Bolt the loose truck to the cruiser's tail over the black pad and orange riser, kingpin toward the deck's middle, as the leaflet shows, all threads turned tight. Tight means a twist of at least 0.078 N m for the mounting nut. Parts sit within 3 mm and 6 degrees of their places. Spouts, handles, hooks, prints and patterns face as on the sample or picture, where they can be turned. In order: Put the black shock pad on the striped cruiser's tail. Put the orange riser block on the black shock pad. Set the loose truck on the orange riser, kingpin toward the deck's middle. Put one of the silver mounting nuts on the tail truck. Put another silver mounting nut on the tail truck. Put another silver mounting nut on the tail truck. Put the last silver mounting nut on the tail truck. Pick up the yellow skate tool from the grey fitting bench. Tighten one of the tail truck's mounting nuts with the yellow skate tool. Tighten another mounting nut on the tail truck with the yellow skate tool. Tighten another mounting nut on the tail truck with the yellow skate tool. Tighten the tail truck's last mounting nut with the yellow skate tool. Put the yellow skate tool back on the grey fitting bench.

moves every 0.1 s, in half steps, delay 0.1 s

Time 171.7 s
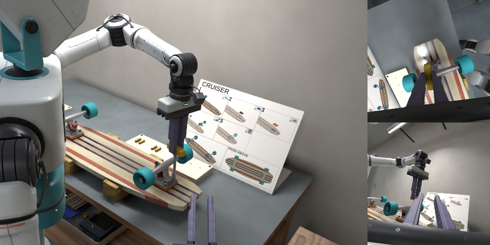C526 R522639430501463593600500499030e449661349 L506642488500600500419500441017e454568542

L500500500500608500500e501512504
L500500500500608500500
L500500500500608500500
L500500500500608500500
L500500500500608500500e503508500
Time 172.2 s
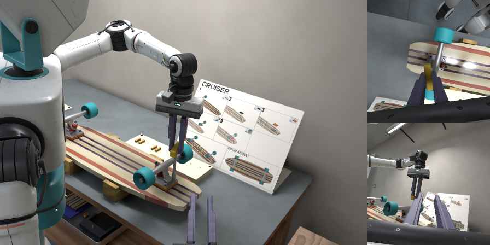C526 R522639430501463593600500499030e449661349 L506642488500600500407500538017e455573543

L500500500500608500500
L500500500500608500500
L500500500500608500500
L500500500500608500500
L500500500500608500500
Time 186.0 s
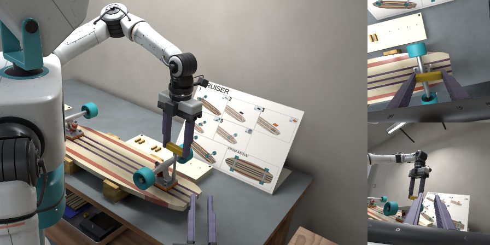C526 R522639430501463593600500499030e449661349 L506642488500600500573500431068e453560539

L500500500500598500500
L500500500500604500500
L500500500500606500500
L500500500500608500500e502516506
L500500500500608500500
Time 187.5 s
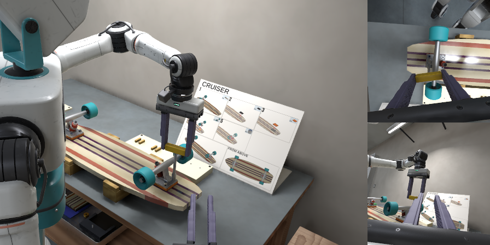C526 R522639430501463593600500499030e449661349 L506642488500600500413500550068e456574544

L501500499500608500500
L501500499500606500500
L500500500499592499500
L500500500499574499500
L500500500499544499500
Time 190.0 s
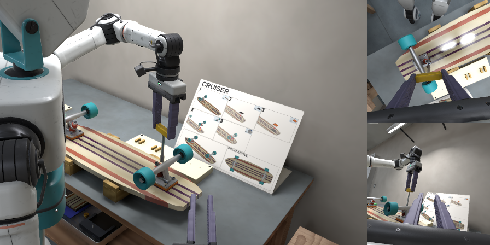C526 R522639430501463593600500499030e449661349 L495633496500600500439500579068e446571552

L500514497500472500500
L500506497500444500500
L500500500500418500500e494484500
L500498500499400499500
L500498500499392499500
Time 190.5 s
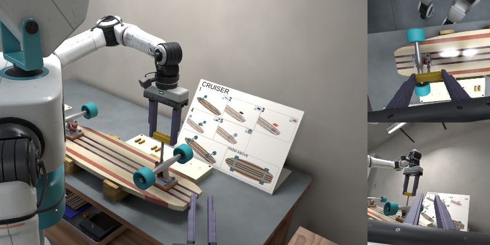C526 R522639430501463593600500499030e449661349 L495638496500600500412500548068e446571553

L500500500499392501500
L500500500499392501500e496478493
L500498500500392500500
L500498500500392500500
L500500500500392500500
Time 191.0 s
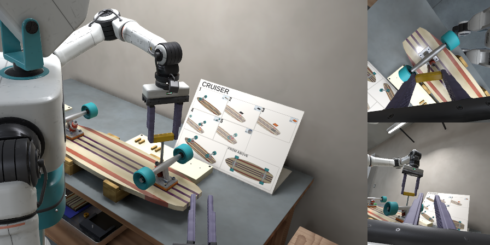C526 R522639430501463593600500499030e449661349 L495638496500600500413500451068e445566552

L500500500500392500500
L500500500500392500500e493476493
L500498500500390500500
L500498500500390500500
L500500500500392500500
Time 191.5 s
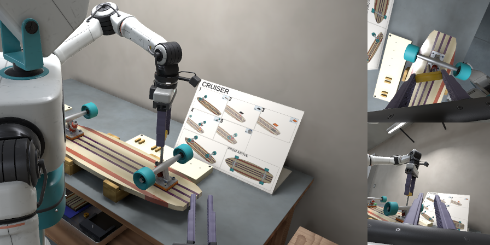C526 R522639430501463593600500499030e449661349 L495638496500600500496500400068e443561550

L500500500500392500500e494476490
L500498500500392500500
L500498500499392501500
L500500500499392501500e494474487
L500500500500394500500
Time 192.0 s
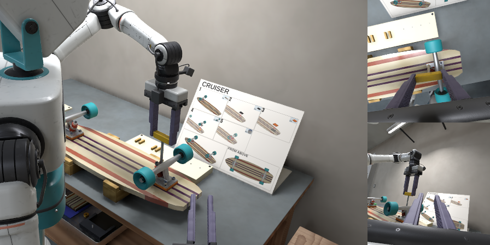C526 R522639430501463593600500499030e449661349 L495637496500600500583500444068e442555547

L499500499500408500500
L500500500500428500500
L500500500500458500500
hold
hold
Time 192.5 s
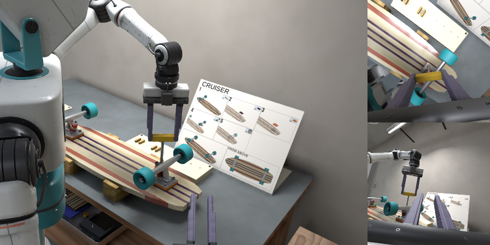C526 R522639430501463593600500499030e449661349 L495638496500600500599500515068e441550544

hold
L500502503
L500504503
L499506501
L500506500
hold
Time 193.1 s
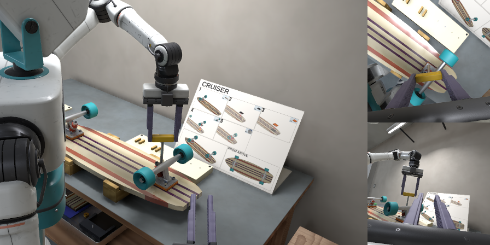C526 R522639430501463593600500499030e449661349 L495638496500600500599500516068e441550544

hold
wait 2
L499500499
L499502499
hold
L500504500
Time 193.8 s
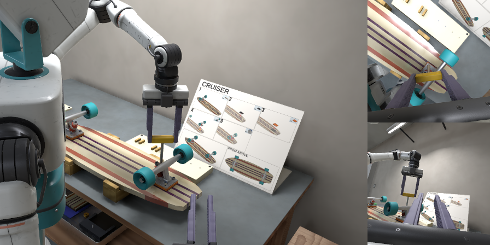C526 R522639430501463593600500499030e449661349 L495639496500600500599500516068e441550544

L500504500
L500506500
L500506500
hold
hold
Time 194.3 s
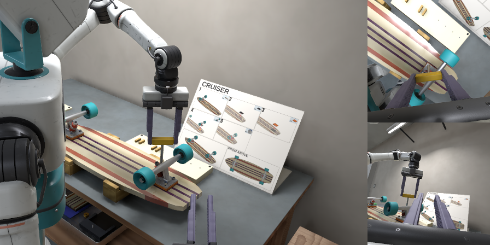C526 R522639430501463593600500499030e449661349 L495641496500600500599500516068e442551544

hold
L500502500
L500506500
L499508499
L499506499501504501500
L500502500501528501500
L500500500500556500500
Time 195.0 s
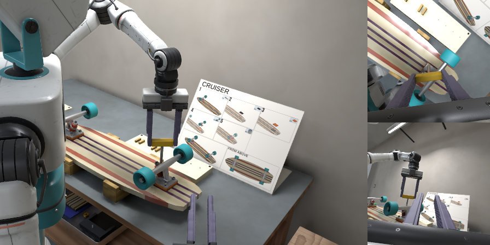C526 R522639430501463593600500499030e449661349 L495642496500600500599500514068e442551544

L500500500500582500500
L500500500500600500500
L500500500500606500500e503522513
L500500500500608500500
L500500500500608500500
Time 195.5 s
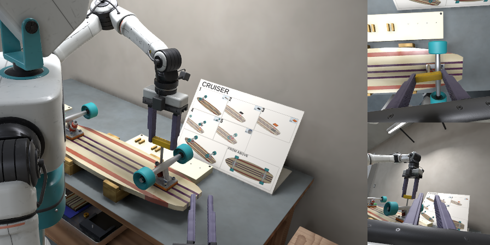C526 R522639430501463593600500499030e449661349 L495642496500600500581500441068e443557547

L500500500500608500500
L500500500500608500500e504518507
L500500500500608500500
L500500500500608500500
L500500500500608500500
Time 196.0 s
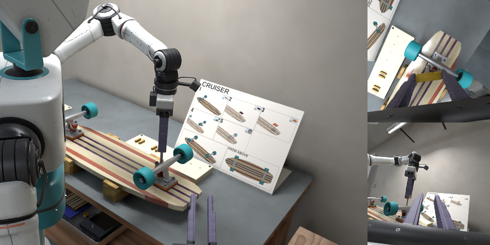C526 R522639430501463593600500499030e449661349 L495642496500600500492500400068e444563550

L500500500500610500500e504514504
L500500500500610500500
L500500500500608500500
L500500500500608500500
L500500500500608500500e503514503
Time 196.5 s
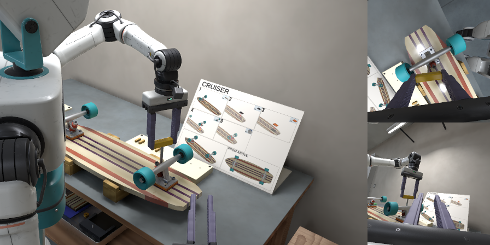C526 R522639430501463593600500499030e449661349 L495642495500600500411500455068e446568552

L500500500500608500500
L500498500500608500500
L500498500500610500500
L500500500500610500500e503508500
L500500500500608500500
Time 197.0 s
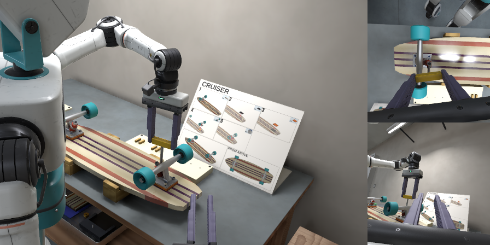C526 R522639430501463593600500499030e449661349 L495642496500600500415500552068e446572553

L500500500500608500500
L500500500500608500500
L500500500500608500500
L500500500500606500500e501508501
L500500500500592500500
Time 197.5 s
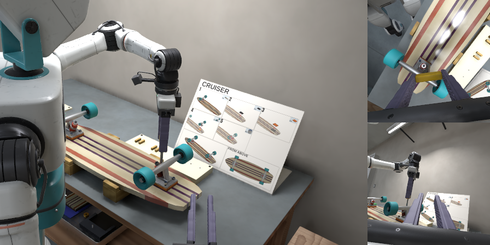C526 R522639430501463593600500499030e449661349 L495642496500600500500500600068e447576553

L500500500500572500500
L500500500500542500500
hold
L500500500500502500500
hold
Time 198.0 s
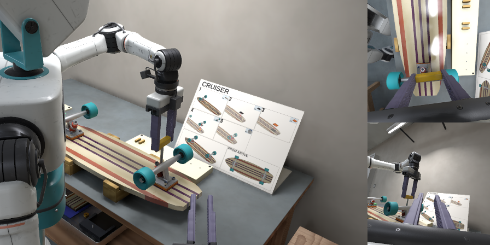C526 R522639430501463593600500499030e449661349 L495642496500600500552500586068e447577554

L500500500500500500513
hold
hold
hold
L500500500500496500500
L500500500500474500500
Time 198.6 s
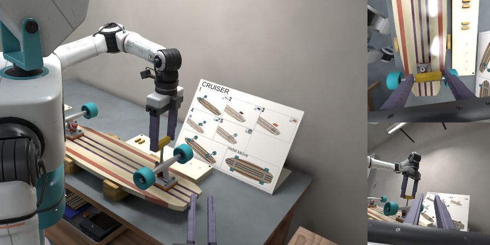C526 R522639430501463593600500499030e449661349 L495642496500600500552500586081e447577554

L500500500500448500500
L500500500500422500500e499484496
L499500499500406500500
L499498499500400500500
L500500500500400500500
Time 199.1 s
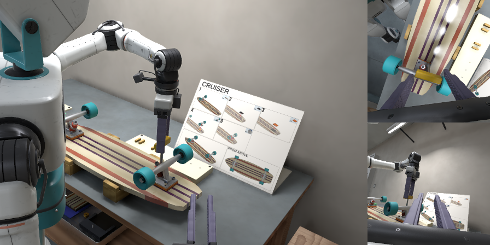C526 R522639430501463593600500499030e449661349 L495642496500600500499500600081e447575553

L503500500500398500500
L501500499499398499500e496486498
L500500500499398499500
L499500501500400500500
L500500500500400500500e497484497
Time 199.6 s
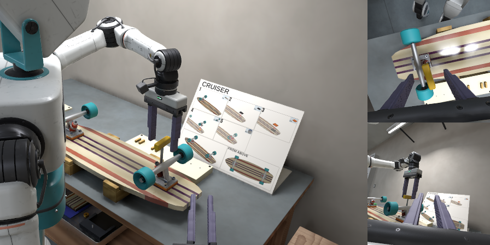C526 R522639430501463593600500499030e449661349 L495642496501600500418500557081e446572553

L500500500500398500500
L500500500500398500500
L500500500499398501500
L500500500499398499500e495482497
L500500500500400500500
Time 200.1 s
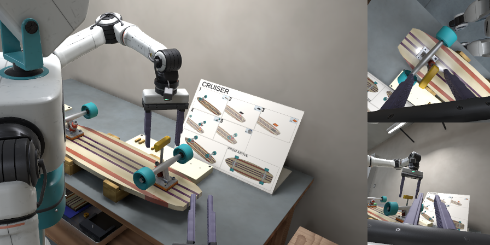C526 R522639430501463593600500499030e449661349 L495642496500600500406500466081e446569552

L499498499500400500500
L500500500500398500500e495480494
L500500500500398500500
L500500500500400500500
L500500500500400500500
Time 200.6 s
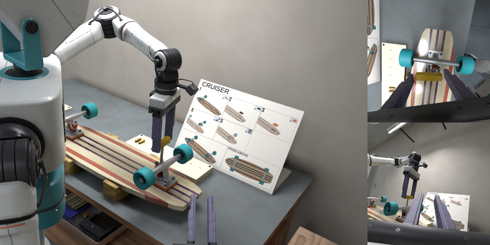C526 R522639430501463593600500499030e449661349 L495642496500600500473500404081e445564550

L500500500500402500460
L500500500500414500460e495478491
L500500500500432500460
L500500500500462500500
L500500500501492499460
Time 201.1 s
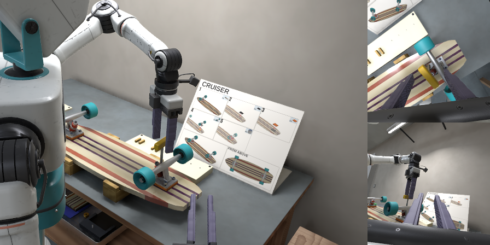C526 R522639430501463593600500499030e449661349 L495642496500600500553500415075e444559548

L500500500500526500460
L500500500500556500465
L500500500500580500500
L500500500500598500500
L500500500500604500500
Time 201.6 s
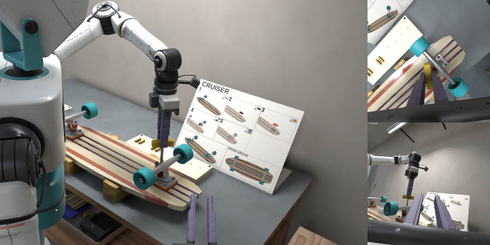C526 R522639430501463593600500499030e449661349 L495642496500600500523500403017e444561549

L500500500500604500500e502518509
L500500500500606500500
L500500500500606500500e502514506
L500500500500604500500
L500500500500604500500
